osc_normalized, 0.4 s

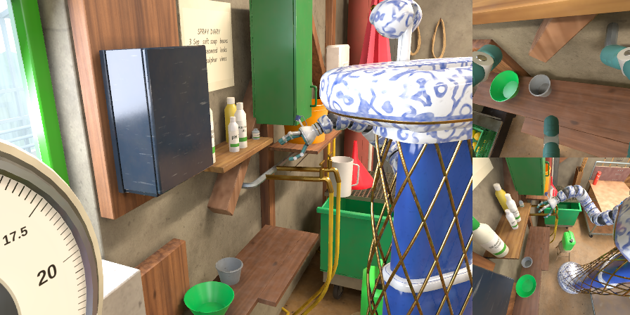R 614 170 1452, 28 84 -47, 47 -54 -70, 100, tips 0 -58 147, 50 29 147, -50 29 147. Camera -985 905 1921, 92 -28 -28, -31 -95 -5

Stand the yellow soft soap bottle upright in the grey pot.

[0.193, 0.328, 0.459, 0.058, 0.071, -0.248, -0.41, 0.000, 0.000, 0.000, 0.000, 0.000, 0.000, 0.000, 0.000, 0.000]
